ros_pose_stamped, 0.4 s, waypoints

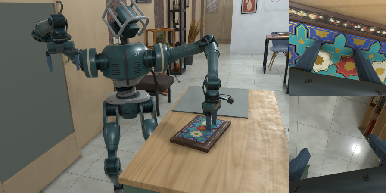R 413 -291 1153, 0 0 -100, 0 100 0, 110. L 500 388 840, 1 0 -100, 75 -66 0, 63. Base. Camera 1574 -29 1384, -94 8 -32, 10 99 -5
right_pose: {position: {x: 0.4125, y: -0.2905, z: 1.1533}, orientation: {x: 0.000, y: 1.000, z: 0.000, w: 0.000}}
right_gripper: {position: 0.1100}
left_pose: {position: {x: 0.4995, y: 0.3876, z: 0.8401}, orientation: {x: 0.910, y: 0.414, z: 0.005, w: 0.000}}
left_gripper: {position: 0.0631}
base: {forward: 0.0000, left: 0.0000, turn_left: 0.000}

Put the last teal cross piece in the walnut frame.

right_pose: {position: {x: 0.4126, y: -0.2906, z: 1.1537}, orientation: {x: 0.000, y: 1.000, z: 0.000, w: 0.000}}
left_pose: {position: {x: 0.4997, y: 0.3875, z: 0.8424}, orientation: {x: 0.910, y: 0.414, z: 0.006, w: 0.001}}
left_gripper: {position: 0.0781}
base: {forward: 0.0001, left: -0.0001, turn_left: 0.000}
